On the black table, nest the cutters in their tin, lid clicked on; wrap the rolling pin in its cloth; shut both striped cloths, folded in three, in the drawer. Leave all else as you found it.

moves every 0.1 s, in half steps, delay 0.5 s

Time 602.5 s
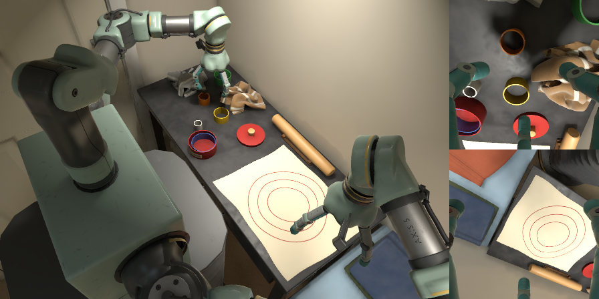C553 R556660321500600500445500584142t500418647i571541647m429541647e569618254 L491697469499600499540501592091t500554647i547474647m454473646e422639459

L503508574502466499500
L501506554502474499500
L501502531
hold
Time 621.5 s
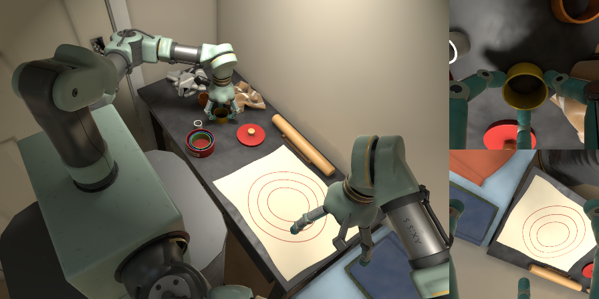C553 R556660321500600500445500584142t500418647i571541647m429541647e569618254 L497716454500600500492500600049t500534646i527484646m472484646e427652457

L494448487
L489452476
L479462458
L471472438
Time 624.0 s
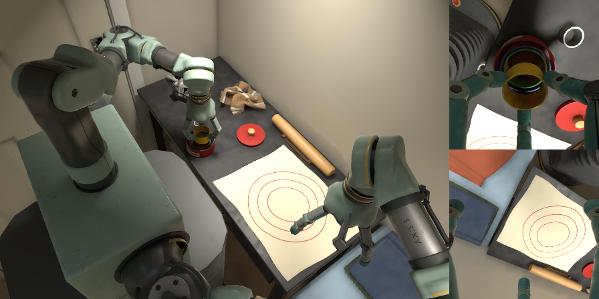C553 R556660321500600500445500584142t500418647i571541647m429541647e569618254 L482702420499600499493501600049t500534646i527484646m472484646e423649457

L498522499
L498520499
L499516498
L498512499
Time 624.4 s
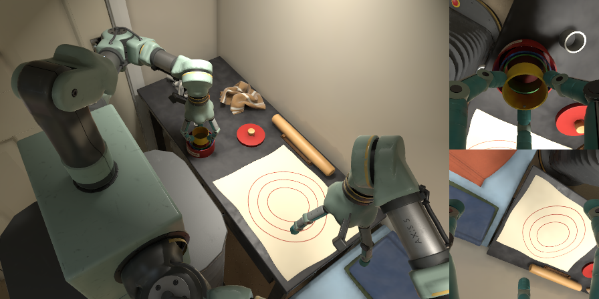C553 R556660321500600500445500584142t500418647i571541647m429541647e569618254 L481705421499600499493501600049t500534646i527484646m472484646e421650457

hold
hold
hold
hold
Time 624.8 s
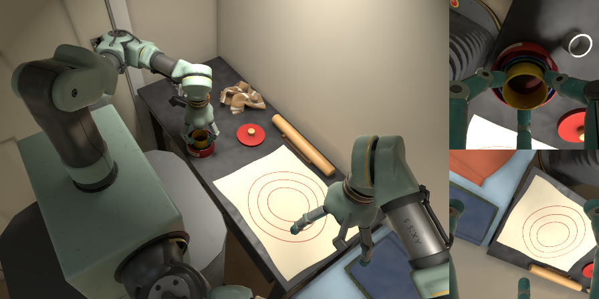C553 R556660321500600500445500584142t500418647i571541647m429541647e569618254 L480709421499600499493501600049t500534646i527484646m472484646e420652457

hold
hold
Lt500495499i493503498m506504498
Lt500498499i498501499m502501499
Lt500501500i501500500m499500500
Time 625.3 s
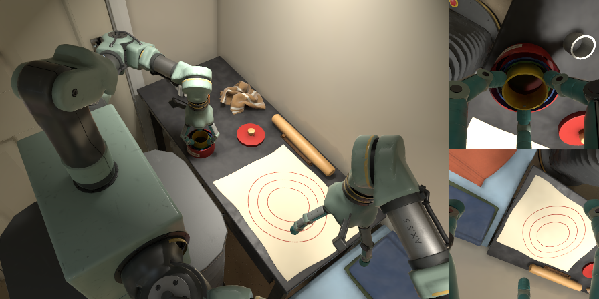C553 R556660321500600500445500584142t500418647i571541647m429541647e569618254 L480710421499600499493500600049t500534646i527484646m472484646e420653456

Lt500502500i502499500m498499500
Lt500501500i501500500m499500500
Lt500502500i501499500m499499500
Lt500503500i502499500m498499500
Lt500502500i503498500m497498500
Li503498500
Li503498500m498498500
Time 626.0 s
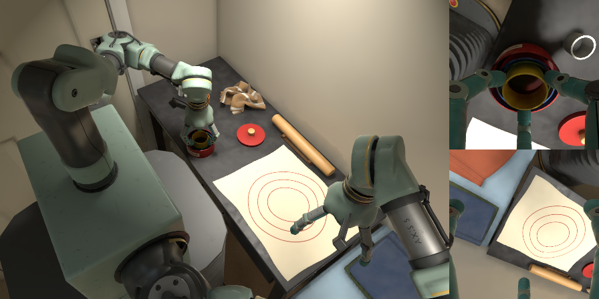C553 R556660321500600500445500584142t500418647i571541647m429541647e569618254 L480710421499600499493500600052t500535646i529484646m471483646e420653456

Lt500501500
Li501499501
Lm499500501
hold
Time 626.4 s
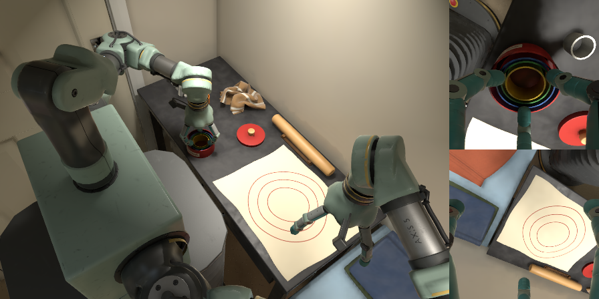C553 R556660321500600500445500584142t500418647i571541647m429541647e569618254 L480710421499600499493500600057t500538646i531482646m469482646e420653456

hold
L499492498
L499484498
L500472500
L500464506
L498462521500504500500
L497466540500508500500
L497476568500514500500
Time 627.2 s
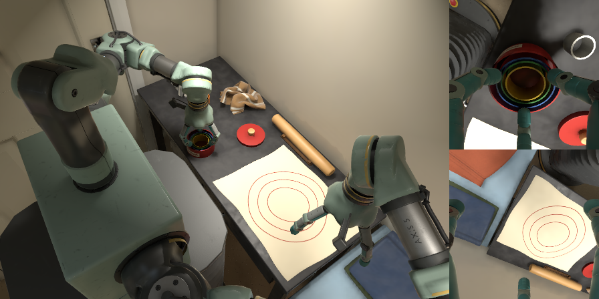C553 R556660321500600500445500584142t500418647i571541647m429541647e569618254 L480710421499600499493500600062t500539646i534480647m466481647e420653456

L498486590500520500500
L499494607500524500500
L499498615500526500500
L498500620502526499500
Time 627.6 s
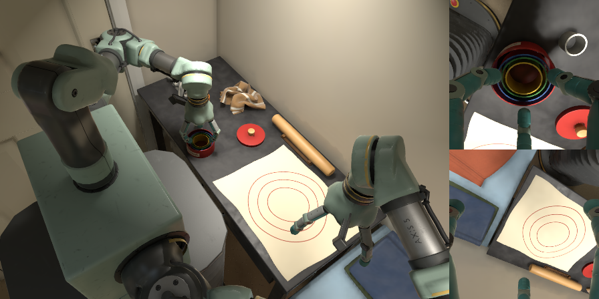C553 R556660321500600500445500584142t500418647i571541647m429541647e569618254 L480707421500600500493500600062t500539646i534480647m466481647e420650457

L498500620502528499500
L499500621502528499500
L498502620502528499500
L499502615502526499500
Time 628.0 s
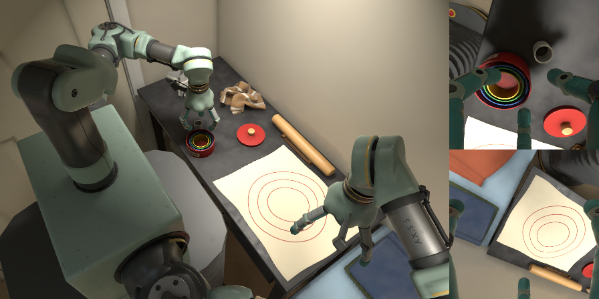C553 R556660321500600500445500584142t500418647i571541647m429541647e569618254 L480703433499600499502501600062t500539646i533480647m466481647e414646458

L498500605502524499500
L498500584502518499500
L497498561502514499500
L498498536
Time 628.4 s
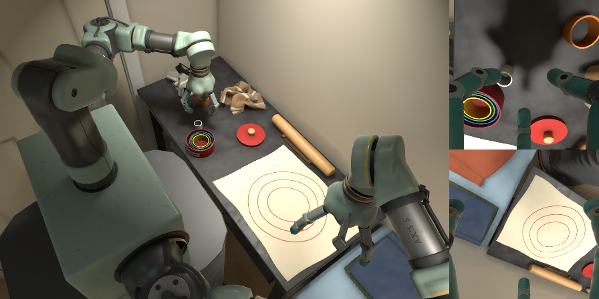C553 R556660321500600500445500584142t500418647i571541647m429541647e569618254 L481704452499600499516501599062t500539646i533480647m466481647e410643458

hold
hold
hold
L499496498500500500500
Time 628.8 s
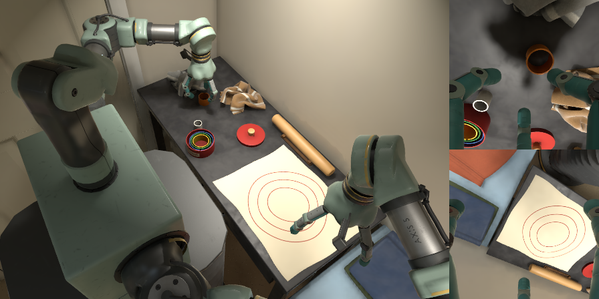C553 R556660321500600500445500584142t500418647i571541647m429541647e569618254 L481704467499600499528501596062t500539646i533480647m466481647e411642458

hold
hold
L499502498
L500508500
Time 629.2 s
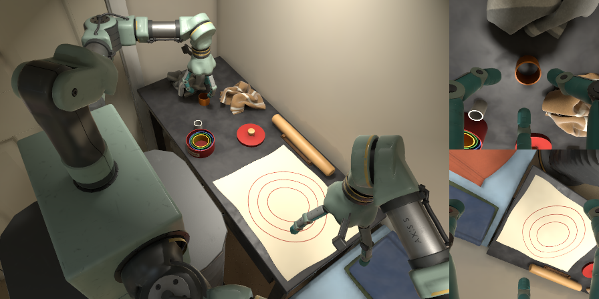C553 R556660321500600500445500584142t500418647i571541647m429541647e569618254 L480704473500600500532500595062t500539646i533480647m466481647e411641458

L501518502
L501526504i499501500m501500500
L501532504t500497500i495503499m506503499
L501536502t500498501i498501500m502501500
L500538500t500498500i496503499m504503499
L500536500t500499500i501500500m499500500
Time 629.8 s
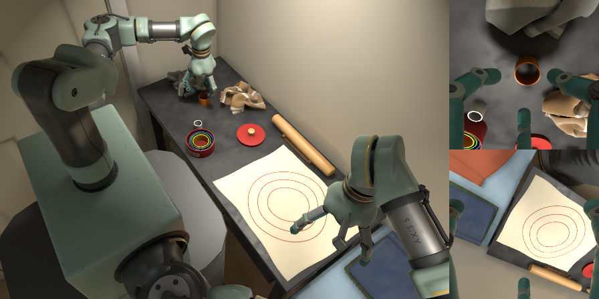C553 R556660321500600500445500584142t500418647i571541647m429541647e569618254 L480705474500600500532500595062t500539646i533480647m466481647e412641458

L499530498i501500500
L499522498
hold
hold
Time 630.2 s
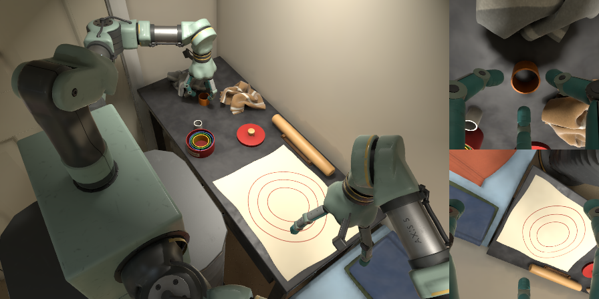C553 R556660321500600500445500584142t500418647i571541647m429541647e569618254 L481710474500600499532501595056t500537647i531482647m469482647e412644458

L499500498
hold
hold
Lt500499500i498501500m502501500
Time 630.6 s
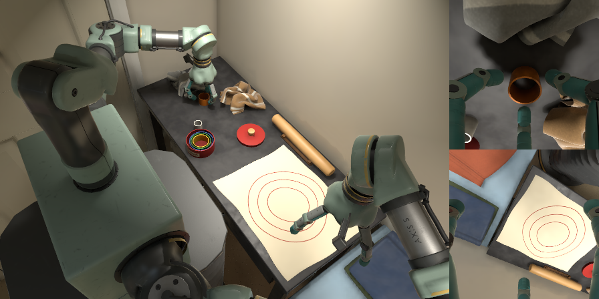C553 R556660321500600500445500584142t500418647i571541647m429541647e569618254 L481715474500600500532501595056t500536646i531482646m469482646e413646458

Lt500495499i493503498m507504498
Lt500499500i498501500m502501500
Lt500496499i495503499m505503499
Lt500501501i501500501m499499501
Lt500497499i496502499m504502499
Lt500499501i501500501m499499501
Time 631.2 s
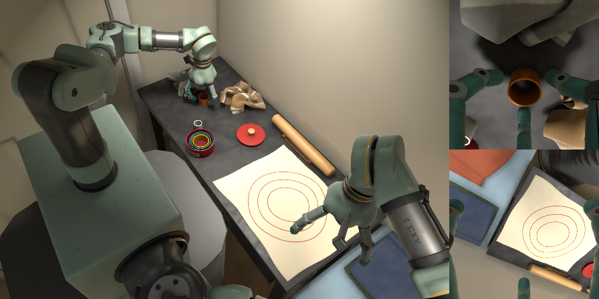C553 R556660321500600500445500584142t500418647i571541647m429541647e569618254 L481716475500600500532500595054t500536646i530483646m470483646e413646457

Lt500498500i497501500m503501500
Lt500499501i499500501m501500501
Lt500498500i498501500m502501500
Lt500495499i494504498m506504498
Lt500499500i499501500m501501500
Lt500496499i495503499m505503499
Lt500493498i492505497m508505497
Lt500492497i490506496m510506496
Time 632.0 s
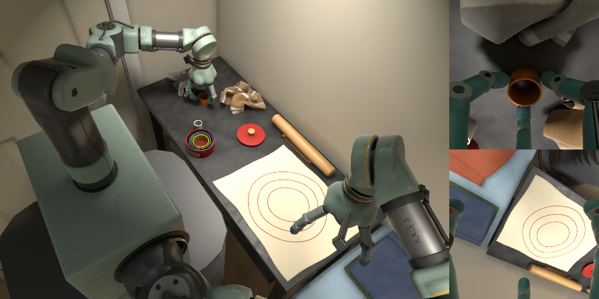C553 R556660321500600500445500584142t500418647i571541647m429541647e569618254 L481716475500600500532500595043t500531646i525485646m475485646e413646457

hold
hold
hold
L499492496
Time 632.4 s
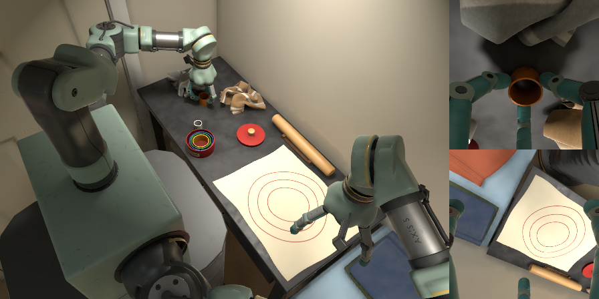C553 R556660321500600500445500584142t500418647i571541647m429541647e569618254 L481716475500600500532500595039t500529646i523487646m477487646e413646457

L499484496
L499472496
L499460496
L499450496
L498444494
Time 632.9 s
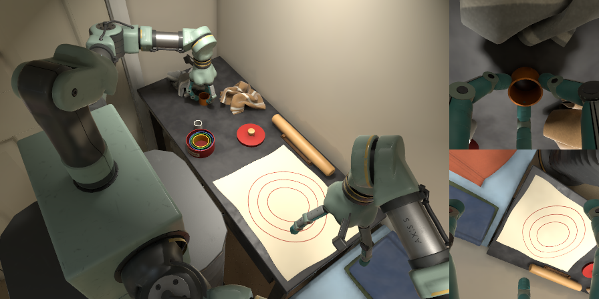C553 R556660321500600500445500584142t500418647i571541647m429541647e569618254 L481716475500600500532500595036t500528646i522487646m478487646e413646457

L497446484
L499452467
L499466440
L499476413
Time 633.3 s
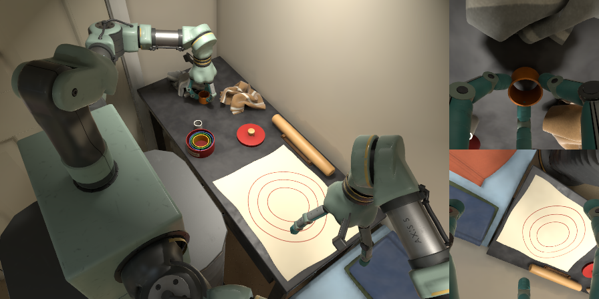C553 R556660321500600500445500584142t500418647i571541647m429541647e569618254 L481713474500600500532500595036t500528646i522487646m478487646e413645458

L497486392
L497492378
L495494372
L496496370
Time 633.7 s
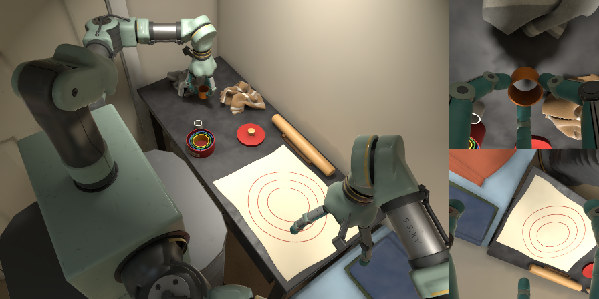C553 R556660321500600500445500584142t500418647i571541647m429541647e569618254 L481706473500600500532500595036t500528646i522487646m478487646e412642458

L496496370
L498498369
L498498373
L496498382
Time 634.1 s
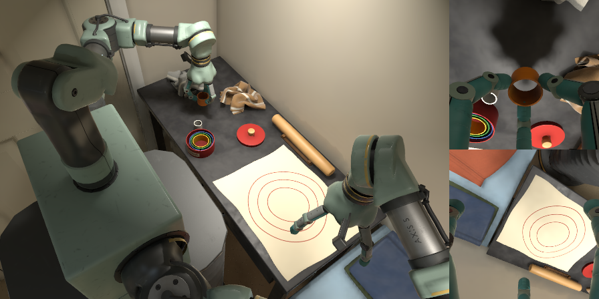C553 R556660321500600500445500584142t500418647i571541647m429541647e569618254 L481703461500600500532500595036t500528646i522487646m478487646e410642458

L496496403
L497496428
L498496457
hold
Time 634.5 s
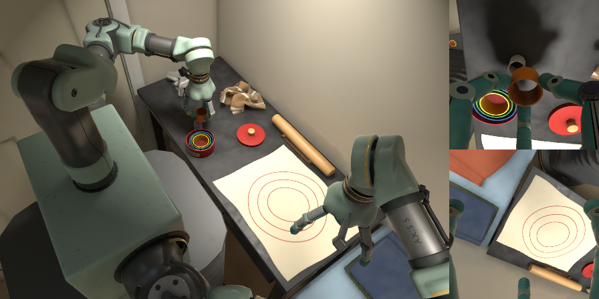C553 R556660321500600500445500584142t500418647i571541647m429541647e569618254 L481703442500600500532500595036t500528646i522487646m478487646e413644458

hold
L499498496
hold
hold
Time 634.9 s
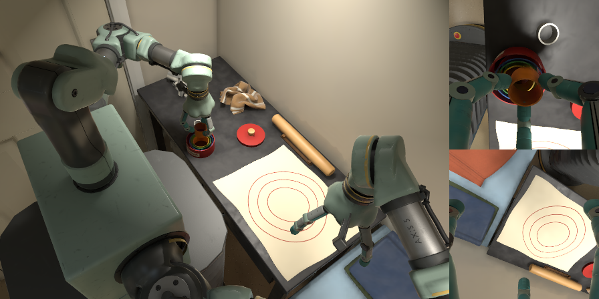C553 R556660321500600500445500584142t500418647i571541647m429541647e569618254 L480703424500600500532500595036t500528646i522487646m478487646e419647458

L498500499
L498502499
L498508499
L499512498e502502499
L499518498e502504499
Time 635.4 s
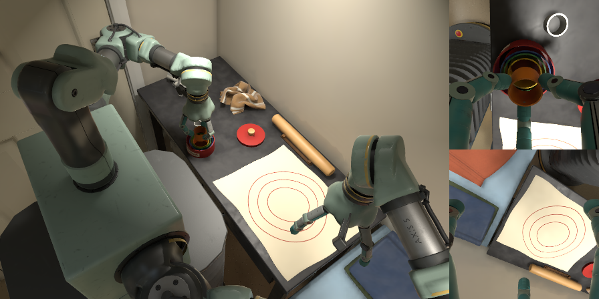C553 R556660321500600500445500584142t500418647i571541647m429541647e569618254 L480703421499600500532500595036t500528646i522487646m478487646e421648458

L499520496
L497522497
L497522497
L498520499
L499518498
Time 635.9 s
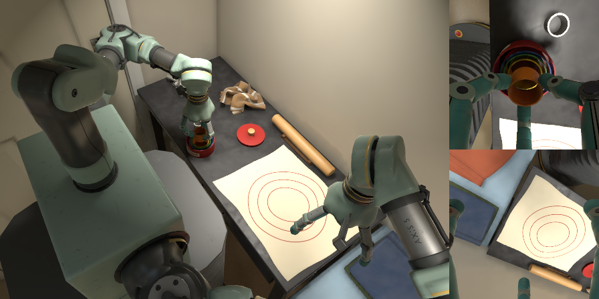C553 R556660321500600500445500584142t500418647i571541647m429541647e569618254 L480704421499600500532500595036t500528646i522487646m478487646e421648457

L499514498
L499510498
hold
hold
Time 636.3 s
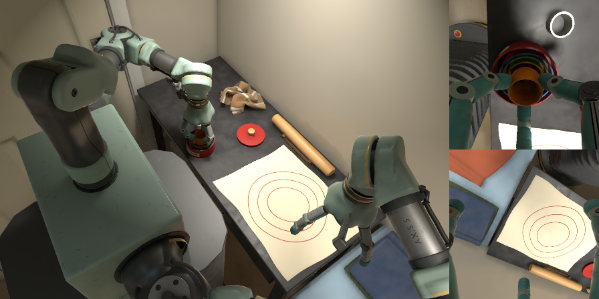C553 R556661321500600500445500584142t500418647i571541647m429541647e569618254 L480707421499600500532500595036t500528646i522487646m478487646e421649457

hold
hold
hold
hold
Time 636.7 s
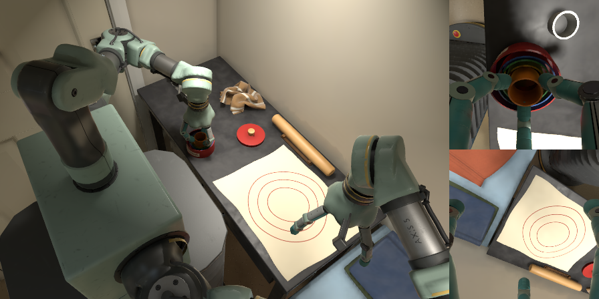C553 R556660321500600500445500584142t500418647i571541647m429541647e569618254 L480710421499600500532500595036t500528646i522487646m478487646e420651457

Lt500497499i495503498m504502498
Lt500501500i499500500m501500500
Lt500501500i501499500m499499500
Lt500502500i503499500m498499500
Lt500502500i502499500m498499500
hold
Lt500500501i502498500m497499500
Li503498500m497498500
Lt500501500
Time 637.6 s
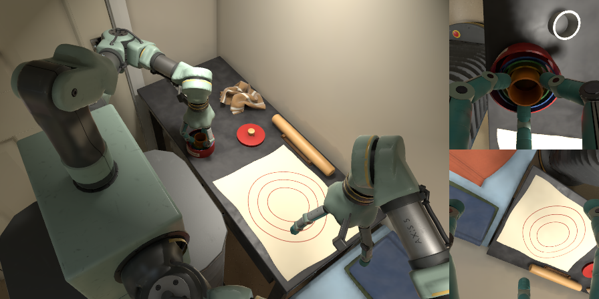C553 R556660321500600500445500584142t500418647i571541647m429541647e569618254 L480711421499600500532500595039t500529646i523487646m477487646e420651457

Lt500501500m498499501
hold
hold
L499494498i500500501
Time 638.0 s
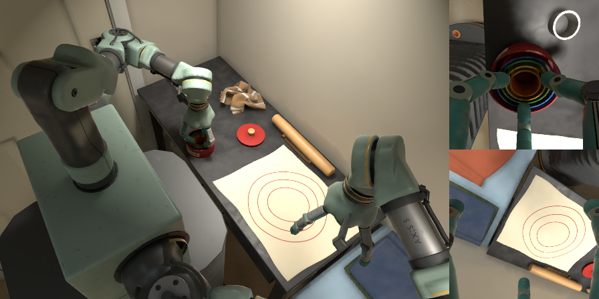C553 R556660321500600500445500584142t500418647i571541647m429541647e569618254 L480711421499600500532500595044t500531646i525485646m475486646e420651457

L498486499
L498476501500498500500
L497468505500496500500
L496468516500488500500
L493472527500478500500m501500500
L492482542500468500500
L488492552500460500500t500499499i498501499m502501499
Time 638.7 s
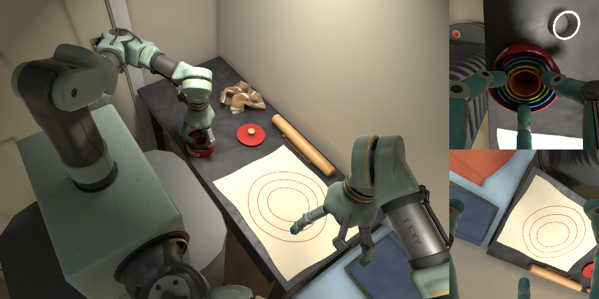C553 R556660321500600500445500584142t500418647i571541647m429541647e569618254 L480710421499600500532500595048t500532647i528484647m472484647e420651457

L489498560500454500500t500499500i499500500m500501500
L487500562500452500500
L487500560500454500500
L487500556502458499500i499501500m501500500
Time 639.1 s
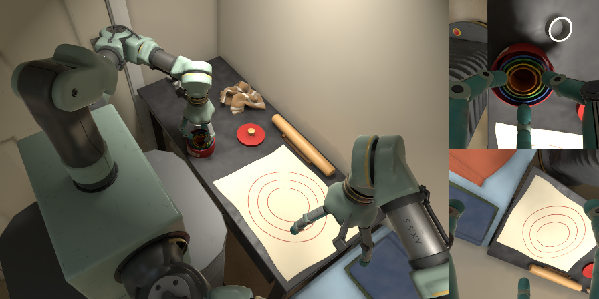C553 R556660321500600500445500584142t500418647i571541647m429541647e569618254 L480706422499600500529500596048t500532647i527484647m472484647e419648457

L490500545502466499500i500501500m501500500
L493498533502474499500
L496498520500484500500
hold
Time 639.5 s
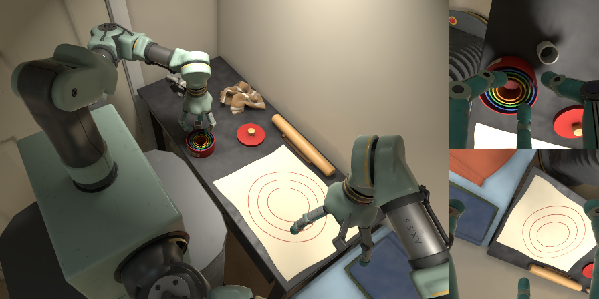C553 R556660321500600500445500584142t500418647i571541647m429541647e569618254 L479705431499600499506501600046t500531646i527484647m473485647e414647457

hold
hold
hold
L498500499
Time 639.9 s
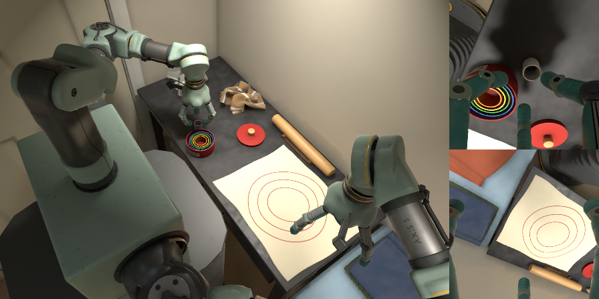C553 R556660321500600500445500584142t500418647i571541647m429541647e569618254 L477706439500600500486500599045t500531647i526485647m473485647e409646457

L498506499
L498514501
L499522502t500499500
L499528502
L499532502i498501500m501500500
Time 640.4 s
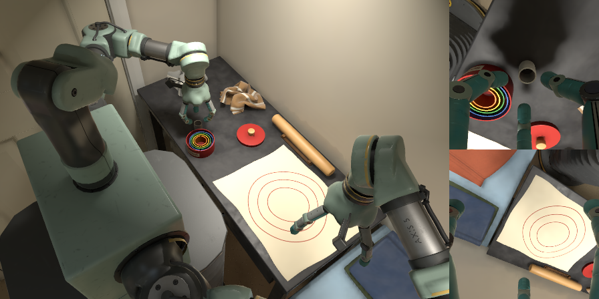C553 R556660321500600500445500584142t500418647i571541647m429541647e569618254 L477706440500600499482501598045t500531647i526485647m474485647e409646457

L498536501i499500500
L500534500
L499528498
L499520498
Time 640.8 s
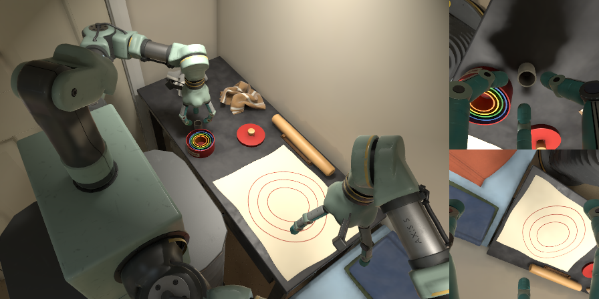C553 R556660321500600500445500584142t500418647i571541647m429541647e569618254 L477708441499600499483501598045t500530647i526485647m474485647e409647457

hold
hold
hold
hold
